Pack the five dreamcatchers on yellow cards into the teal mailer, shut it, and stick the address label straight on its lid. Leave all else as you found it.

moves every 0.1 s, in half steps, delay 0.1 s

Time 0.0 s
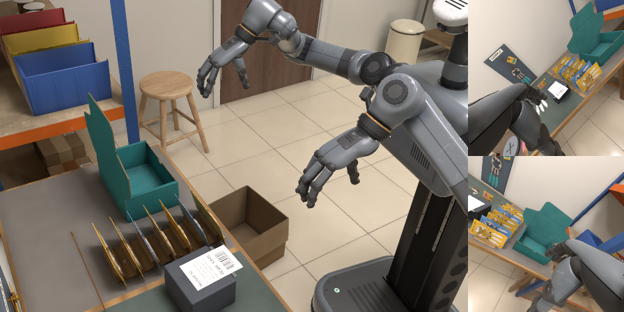C536 R498653535499600500407499464096t517487622i529606624m506607625r482607621e558657609 L552653434501600500593499536096t517513622i529394623m506393625r482393621e630650384

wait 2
Lr501511501
Lr504542495
Lr505563468
Lr504551450
Lr501524457
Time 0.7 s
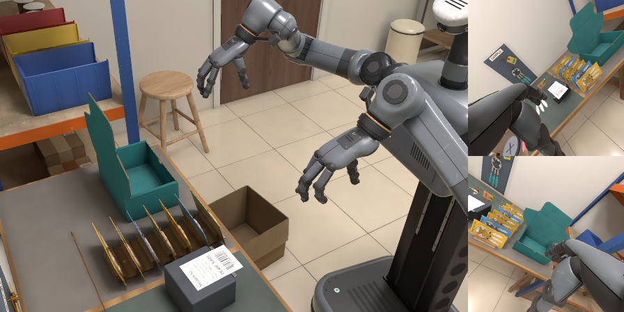C536 R498653535499600500407499464096t517487622i529606624m506607625r482607621e558657609 L552653434501600500593499536096t517513622i529394623m506393625r486437614e630650384

hold
Lr500501493
Lr500500495
R500496500 L500496500r500499496
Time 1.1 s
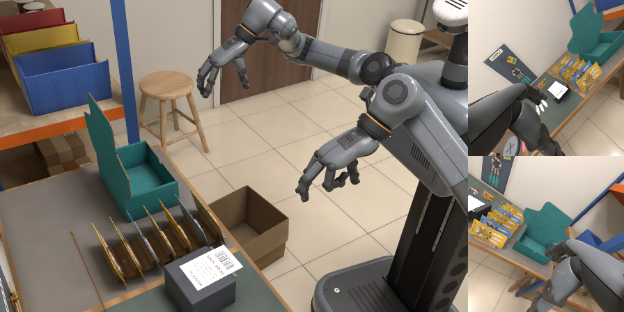C536 R498653535499600500407499464096t517487622i529606624m506607625r482607621e558657609 L552653434501600500593499536096t517513622i529394623m506393625r487461571e630650384

R500488500e500488500 L500488500e500490500
R500478500e500478500 L500478500e500478500
R502468501e502468501 L502468501e502466501
R502460501e500460500 L502460501e500458500
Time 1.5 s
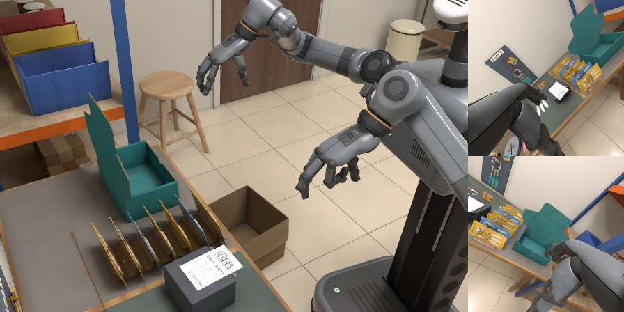C536 R498651535499600500407499464096t517487622i529606624m506607625r482607621e557655609 L552651433501600500593499536096t517513622i529394623m506393625r487460567e630647384

R500450500e499454497 L500450500e497454501
R500448500e497452497 L500448500e496454501
R500450500e498452499 L500450500e498452499
R500458500e500458500 L500458500e500458500
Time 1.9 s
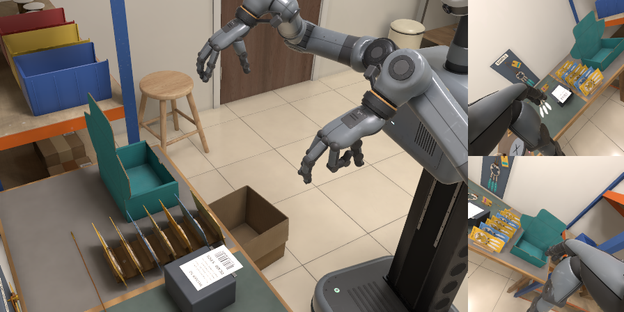C536 R498642535499600500407499464096t517487622i529606624m506607625r482607621e557645609 L552642433501600500593499536096t517513622i529394623m506393625r487460567e629638384

R500456500e500458500 L500458500e500460500
R500460500e500460500 L500460500e500460500
R500462500e500462500 L500462500e500462500
R500464500e500464500 L500464500e500464500
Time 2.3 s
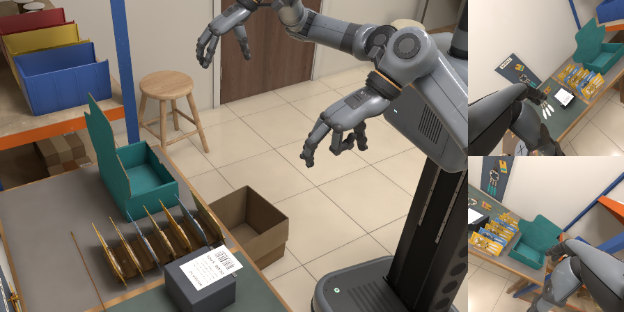C536 R498631535499600500407499464096t517487622i529606624m506607625r482607621e557636609 L552631433501600500593499536096t517513622i529394623m506393625r487460567e629628384

R500464500e500464500 L500464500e500464500
R500464500e500464500 L502464501e500464500
R500460500e500462500 L502460501e500462500
R500462500e500462500 L500462500e500460500
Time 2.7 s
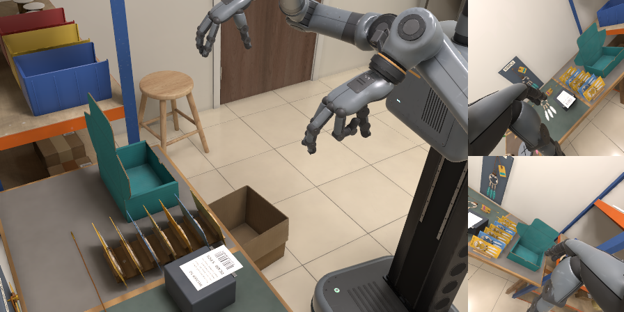C536 R498623535499600500407499464096t517487622i529606624m506607625r482607621e557628609 L552623434501600500593499536096t517513622i529394623m506393625r487460567e629621384

R500462500e502460501 L500462500e502460501
R500460500e502458501 L500460500e502458501
R502454501e500456500 L500454500e500456500
R503458499e500458500 L500458500e500458500
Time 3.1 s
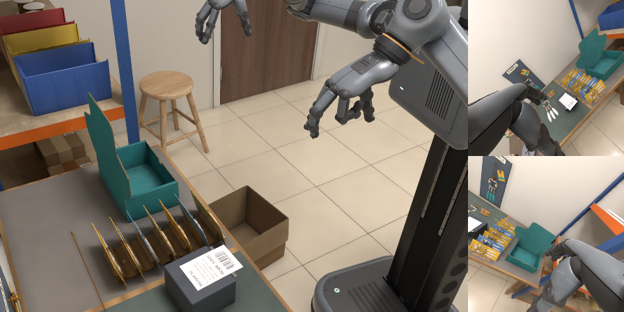C536 R498614535499600500407499464096t517487622i529606624m506607625r482607621e557619609 L552615433501600500593499536096t517513622i529394623m506393625r487460567e629612384

R500458500e500460500 L500460500e500460500
R500460500e502460501 L500460500e502460501
R500468500e503460503 L500466500e505460497
R500478500e503470503 L502476501e505470497
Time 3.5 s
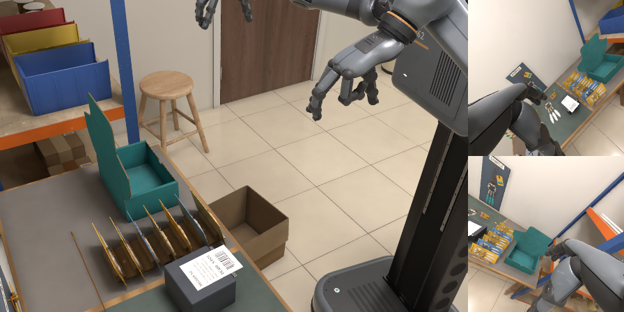C536 R498605535499600500407499464096t517487622i529606624m506607625r482607621e557610609 L552605433501600500593499536096t517513622i529394623m506393625r487460567e629603384

R500488500 L502488501e503486499
hold
hold
hold
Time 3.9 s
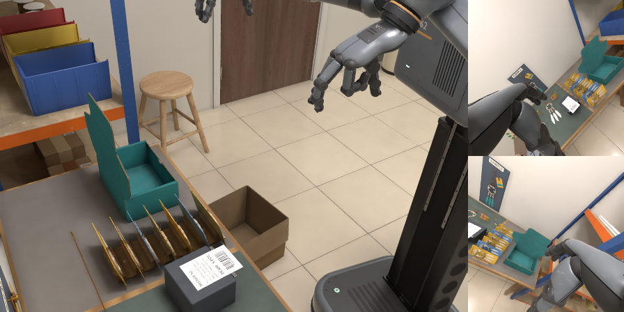C536 R498602535499600500407499464096t517487622i529606624m506607625r482607621e558606609 L552602434501600500593499536096t517513622i529394623m506393625r487460567e630598384

hold
R503506499 L502506501m500501500
R508544494501494496500t500506502i499494501m500494500r501494500 L504544508503494497500t500494502i499506501m500506500e520494496
R514586490504488493500t500511502i499489501m500488500r501488500 L508586513505488491500t500489502i499511501m500512500e527498494
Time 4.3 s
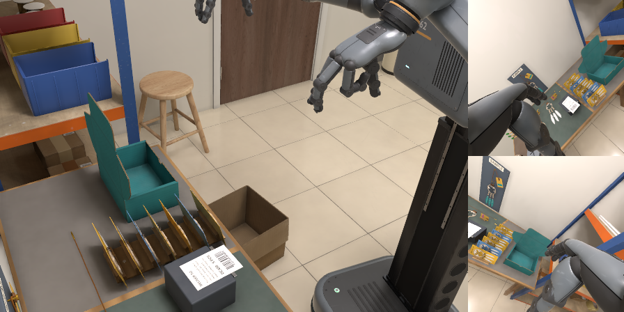C536 R498603535499600500407499464096t517487622i529606623m506607625r482607621e558606609 L552603434501600500593499536096t517513622i529394623m506393625r487460567e630599384

R515608486505484491500t500512501i499489501m500488500r501488500 L510606516506484489500t500488501i499511501m500512500
R514610483504484493500t500512500i499488500m500488500r501489500 L509608518505486491500t500489500i499512500m500512500e482594511
R513604485504486493500t500510500i499488500m500488500r501488500 L508602515505486491500t500490500i499512500m500512500e460666533
R513598485504488493500t500511500i499489500m500488500r501488500 L508596513507486492500t500488500i499511500m500512500e470668549
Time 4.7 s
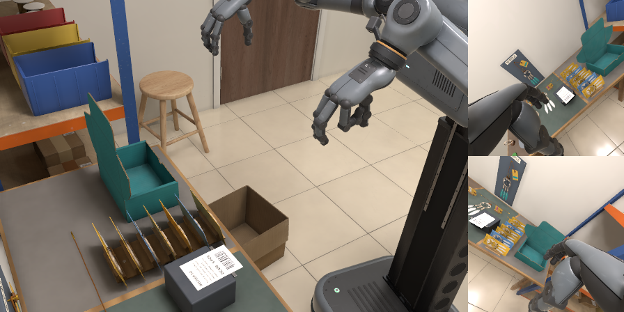C536 R501624532505600504411506455076t517501624i528592625m506594625r483593621e562615612 L554624437507600504589492545076t517500624i528407625m506407625r487460567e632607384

R513598485502486492500t500513500i499489500m500488500r501488500 L510598514505484491500t500487500i499511500m500512500e497616541
R517602486502484492500t500511500i499488500m500488500r501488500 L514604517505484491500t500489500i499512500m500512500e520548517
R517608485505486491500t500510500i499488500m500488500r501488500 L513606519505486491500t500490500i499512500m500512500e529504495
R517610485505486491500t500509500i499494500m500493500r500495500 L512608516505486491500t500491500i499512500m500512500e527506496
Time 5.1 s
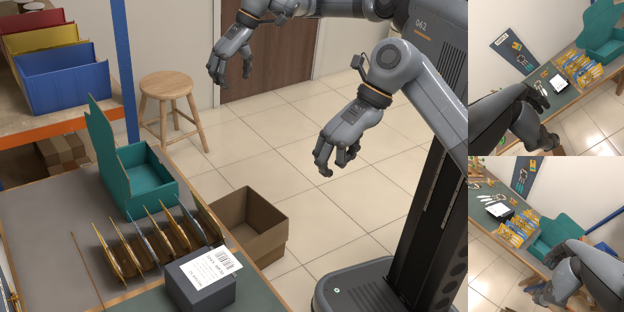C536 R504646529510599507417512446047t517515624i526577625m506578625r485578621e566622613 L557645441513599510583483554047t517486624i526423625m506422625r487460567e630632391

R514608481504484493500t500508500i500495500m500495500r500495500 L510608514506484489500t500491500m500511500e518526508
R514608483504484493500t500503499i500495499r500497500 L510608516507486490500t500490500i499506500m500505500e516536516
R512576489504490495500t500500499i500498500m500499500r500499500 L507574513504490493500t500499500
R505530497t500503499i500498499m500499499r500498500 L504530508t501490497i499509498m500506498r500500498
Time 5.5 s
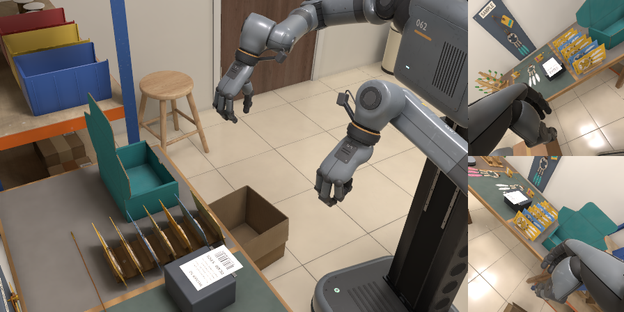C536 R508670525515598513425520437029t517524624i525569625m506570625r485570621e567630610 L560669444519597516575475562024t517475624i525434625m506435625r487460567e635636392

R502502501t501514497i499493498m500496498r500499500 Lt500498500i500502500m500502500r500500499
Rt500501500i500501500m500499500 Lt500494499i500503499m500503499
Rt500503500i500498500m500499500 Lt499504501i500497501m500499501r500500501
Rt499494502i500504501m500501501 Lt499500500i500499500
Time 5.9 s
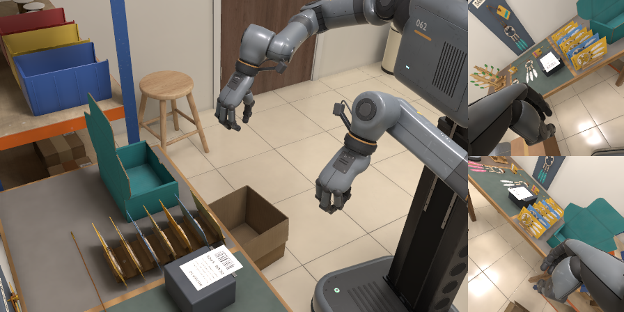C536 R509674525515598514426521437018t518531622i525564623m506567623r485569621e568632610 L560673446520597517573474563014t518470623i525439624m506438624r487460566e635638393

Lt500491498i500503499m500504499r500500499
L498498499t500498500i500499500m500499500r500500501
Lm500499500
Lr500500501
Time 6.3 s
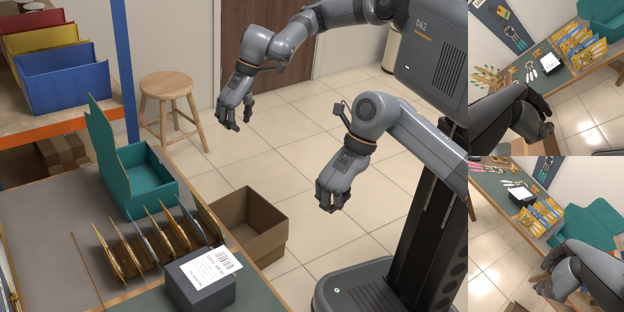C536 R509674525515598514425521437025t517526624i525568624m506568624r485569621e568632610 L560673445520597517573474563009t517465622i525440624m506440624r487460566e635638393

hold
hold
B500500499
B501500492
B502500481
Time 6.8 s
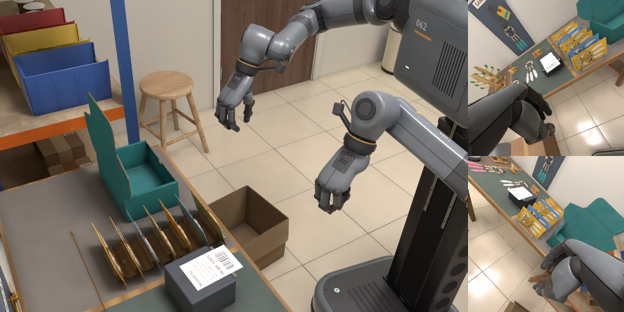C536 R509674525515598514425521437026t517526624i525568624m506568624r485569621e568632610 L560673445520597517573474563014t517468623i525437625m506438624r487460567e635638393

B502500468
R499502504 B503500457
L499498504 B504500448
B505500440
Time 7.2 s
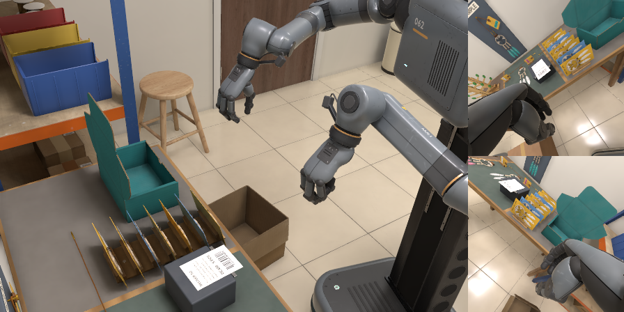C536 R509674536516598513420521443026t517526624i525568624m506568624r485569621e575632616 L554673452521597515578474556014t517468623i525437625m506438624r487460567e625638394

R500498502 B506500433
B507500427
B507500423
L500500502 B506500421
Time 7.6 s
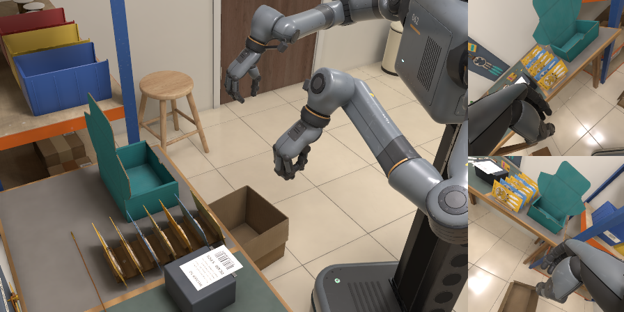C536 R515674566519598509410521462026t517526624i525568624m506568624r485569621e594631628 L539672474524597510589474538014t517468623i525437625m506438624r487460567e599638400

R502500502 B506499420
B507499421
B507499425
B506500431
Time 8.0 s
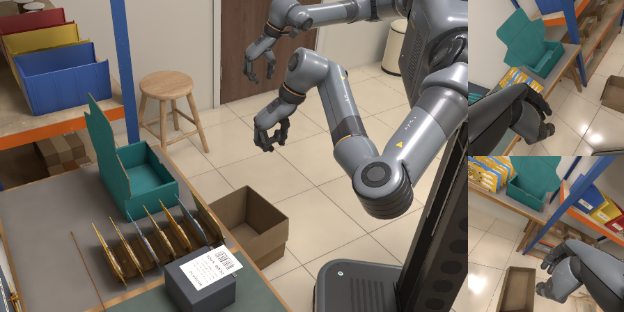C536 R529674596520598504403521484026t517526624i525568624m506568624r485569621e620631636 L531672501526597504595474516014t517468623i525437625m506438624r487460567e571638414

B505500438
R499498498 B505500446
B504500455
R499500498 L499500498 B503500465
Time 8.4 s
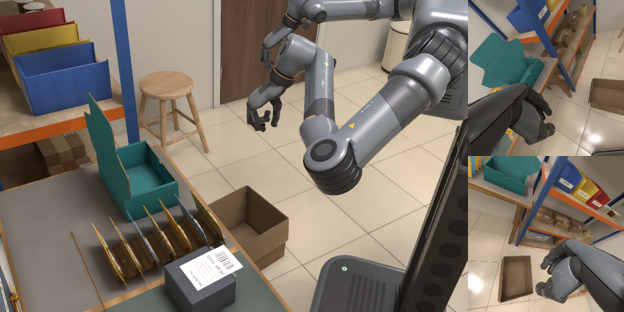C536 R543674615521598500402521502026t517526624i525568624m506568624r485569621e642631639 L528672521526597499597474498014t517468623i525437625m506438624r487460567e551638430

B502500476
R498500496 L500500496 B501500488
B502500501
B507500515
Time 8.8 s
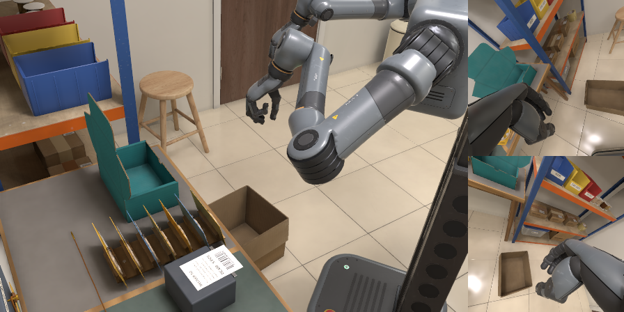C536 R549674621521598499402521508026t517526624i525568624m506568624r485569621e650631639 L528673529526597497596474492014t517468623i525437625m506438624r487460567e544638438

B515500529
R493502499 L495502498 B522501542
B529501553
R495502498499498498500 B534502561
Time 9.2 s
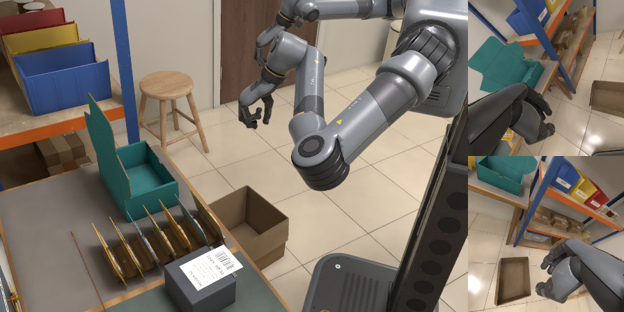C536 R532674615520598501402520499026t517526624i525568624m506568624r485569621e636632641 L521672520526597500597474502014t517468623i525437625m506438624r487460567e545638433

R499500496 B537502567
R499498498500500500500 L499500498 B540503572
R499500498 B542503575
B542503575
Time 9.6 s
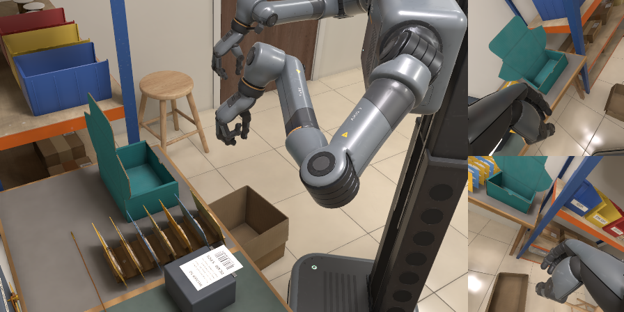C536 R497674595520598505405521478026t517526624i525568624m506568624r485569621e595632643 L506672501525597505594474522014t517468623i525437625m506438624r487460567e548637421

B540503571
B537502566
B533502559
B528502550
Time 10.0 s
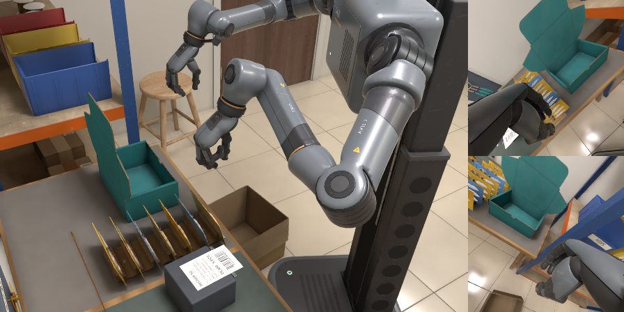C536 R467674568519598509412521458026t517526624i525568624m506568624r485569621e551632636 L495673478524596511587474541014t517468623i525437625m506438624r487460567e554637408

B522501540
R504498502 B515501525
B507501512
R505498507 L503496505
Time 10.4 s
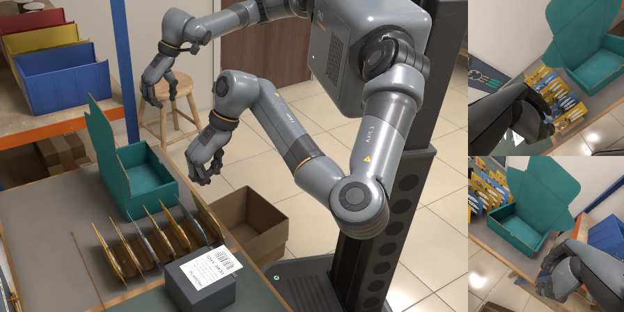C536 R454674553518598511417521449026t517526624i525568624m506568624r485569621e527632627 L492673466523596513583474550014t517468623i525437625m506438624r487460567e558637402

hold
hold
hold
R496500497
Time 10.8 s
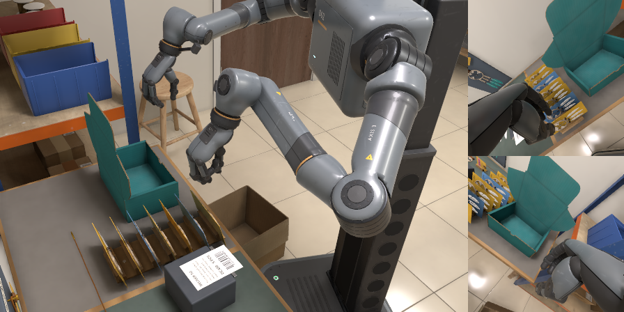C536 R455674554518598511416521449026t517526624i525568624m506568624r485569621e527632627 L492672466522597513583474550014t517468623i525437625m506438624r487460567e558637402

hold
L502500502
hold
hold
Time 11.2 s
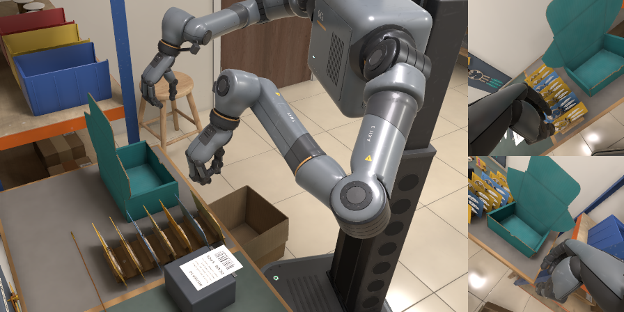C536 R454674553518598511417521449026t517526624i525568624m506568624r485569621e526631627 L492672466523597513583474550014t517468623i525437625m506438624r487460567e558638402

B500500500
E509504
E529514
E549524
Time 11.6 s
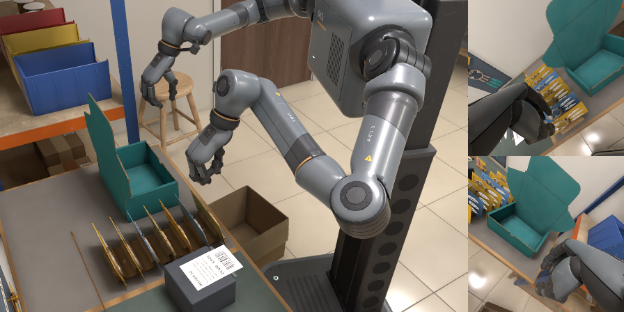C536 R454674553518598511417521449026t517526624i525568624m506568624r485569621e526631627 L492673466523597513583474550014t517468623i525437625m506438624r487460567e558638402

E554527
E540520
hold
hold
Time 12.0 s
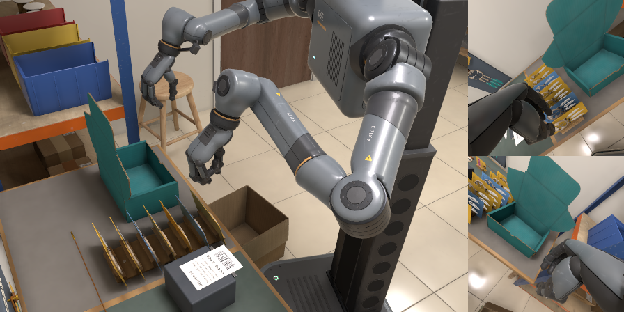C536 R454674553518598511417521449026t517526624i525568624m506568624r485569621e526632627 L492673466523597513583474550014t517468623i525437625m506438624r487460567e558638402

hold
hold
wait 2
L488530497494500510500
L478562496487500521500
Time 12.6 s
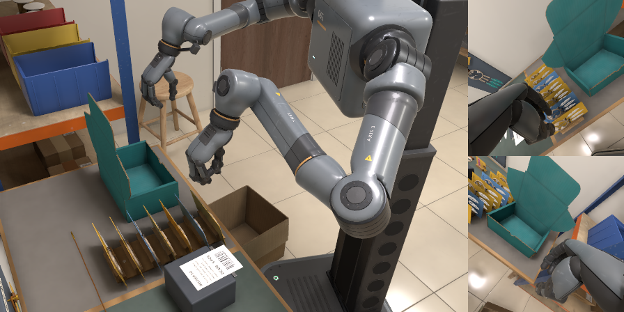C536 R454674553518598511417521449026t517526624i525568624m506568624r485569621e526631627 L492673466523597513583474550014t517468623i525437625m506438624r487460567e558638402

L476576495487500523500
L482578497487502521500
L495576502492502514500
L506570507497500507500
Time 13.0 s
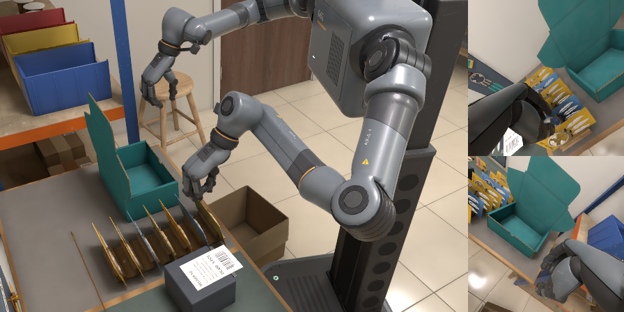C536 R454674553518598511417521449026t517526624i525568624m506568624r485569621e526631627 L487687465508600504585491551015t517468623i525437625m506438624r487460567e561641404

L510558506e510514506
L509544506
L506524502
hold
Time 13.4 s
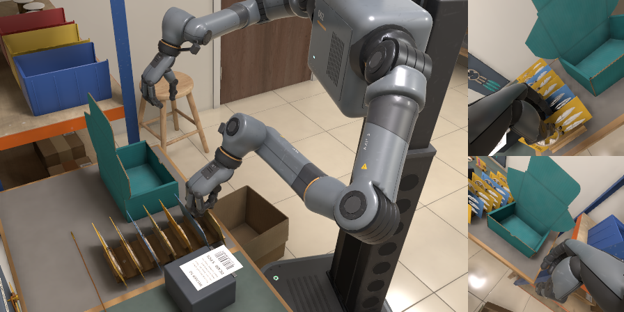C536 R454674553518598511417521449026t517526624i525568624m506568624r485569621e526632627 L489700466505600502586495551015t517468623i525437625m506438624r487460567e563645405

hold
L500500500
Lt500498500i500503500m500502500
Lt500496500i500505500m500504500
Lm500505500
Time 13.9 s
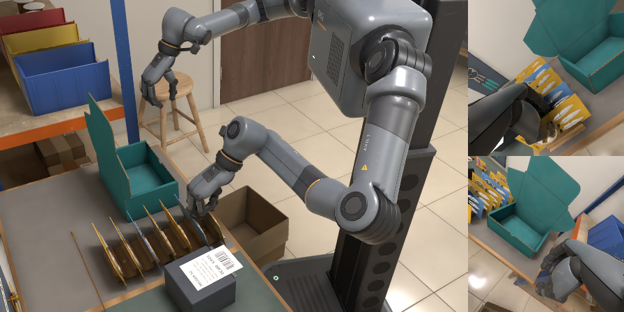C536 R454674553518598511417521449026t517526624i525568624m506568624r485569621e526632627 L489701466505600503586494551013t517468623i525439625m506439624r487460567e563645405

Lt500496500i500505500m500505500
Lt500497500i500505500m500505500
Lt500501500i500505500m500505500
Lt500501500m500503500
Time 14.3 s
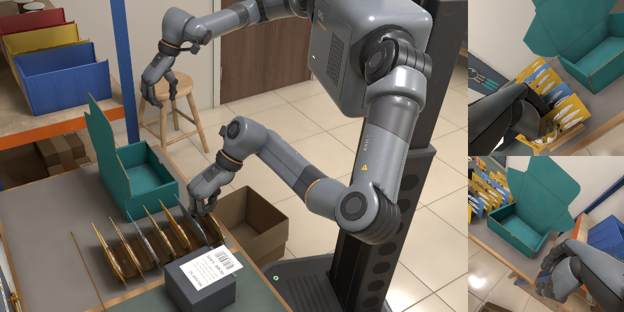C536 R454674553518598511417521449026t517526624i525568624m506568624r485569621e526632627 L489701466505600503586494551003t517464624i524445625m506445625r487460567e563645405

Lt501494498i500502499m500501499r500500499
Lt501486496i500503498m500503498r500500497
Lt502482494i500505497m500505497
L500494500t502485495i499507497m500506497r500500497
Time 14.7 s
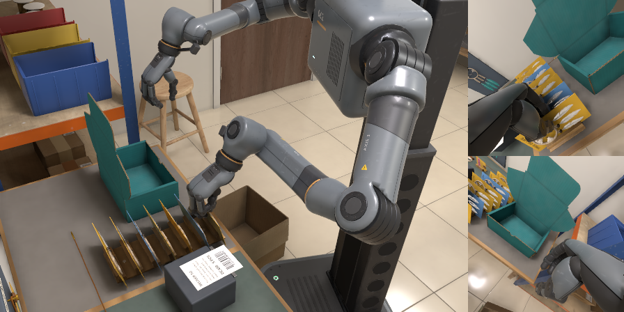C536 R454674553518598511417521449026t517526624i525568624m506568624r485569621e526632627 L489701466505600503586494551001t517463623i524446624m506446624r487460565e563645405

L500462500m500507496r500500497
L497426501499500502500r500500497
L497406507r500500497e477478493
L491402518501500498500m500506497r500500497e461482502
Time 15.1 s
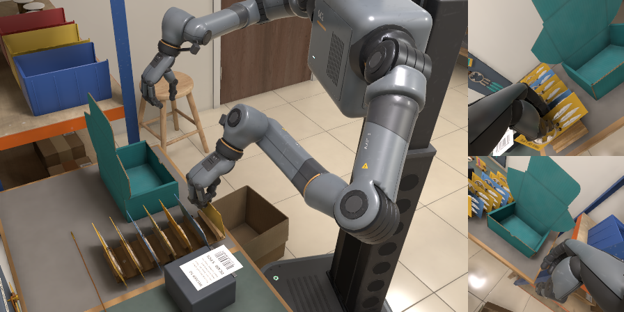C536 R454674553518598511417521449026t517526624i525568624m506568624r485569621e526632627 L489691467504600503586495551000t517462623i524445624m506446624r487460561e563644405

L465426540501500496500e435498528
L437458561502500494500r500499497e414512554
L422482572502500494500e408510569
L418492575504500495500e413504573
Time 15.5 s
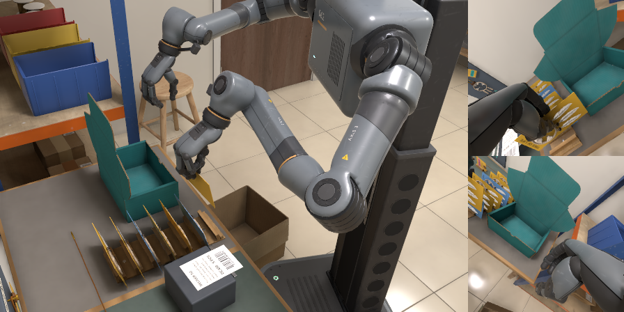C536 R454674553518598511417521449026t517526624i525568624m506568624r485569621e526631627 L479677476507600504585492551000t517462623i524445624m506446624r487459558e550643410

L418496575503500497500t501486495r500499499
L419498573503500497500
L419498573503500497500
L419502573503500497500
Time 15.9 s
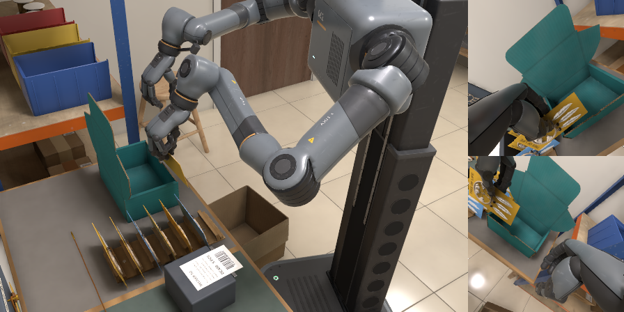C536 R454674553518598511417521449026t517526624i525568624m506568624r485569621e526632627 L462676493511599506585488551000t517462623i524445624m506446624r487458557e532643427

L426524567503500497500
L437552556503500497500
L461582534e489504543
L485598511
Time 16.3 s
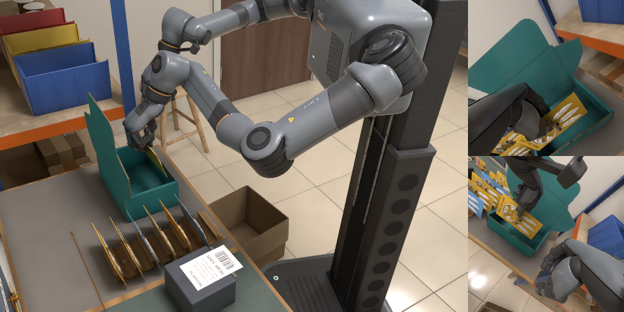C536 R454674553518598511417521449026t517526624i525568624m506568624r485569621e526632627 L447683506514599507585484551000t517462623i524446624m506446624r487458557e521640444

L496588499
L501566498
L501536496
L501512498
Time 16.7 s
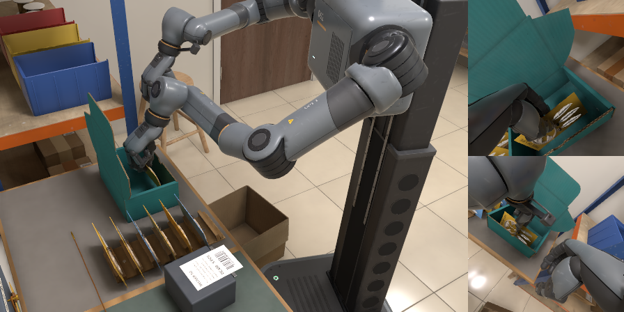C536 R454674553518598511417521449026t517526624i525568624m506568624r485569621e526632627 L446700507514599508585484551000t517462623i524446624m506446624r487458557e523643448

hold
hold
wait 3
L502502501
hold
